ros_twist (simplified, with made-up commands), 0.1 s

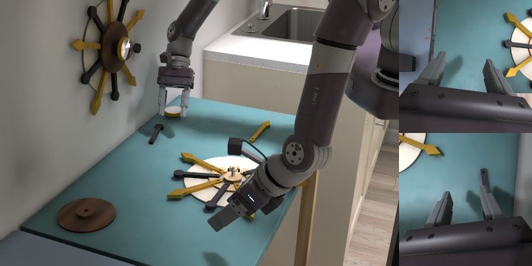R 526 -222 892, 10 55 -83, 98 -19 -1, 51. L 409 313 927, 56 -33 -76, -50 -87 1, 70. Base. Camera 482 1223 1550, -2 -89 -45, -100 2 1

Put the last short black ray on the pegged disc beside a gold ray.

right_twist: {linear: {x: 0.009, y: -0.028, z: 0.004}, angular: {x: -0.04, y: 0.00, z: -0.05}}
right_gripper: {position: 0.051}
left_twist: {linear: {x: 0.001, y: -0.005, z: 0.001}, angular: {x: 0.00, y: 0.00, z: 0.00}}
left_gripper: {position: 0.070}
cmd_vel: {linear: {x: 0.000, y: 0.000}, angular: {z: 0.00}}
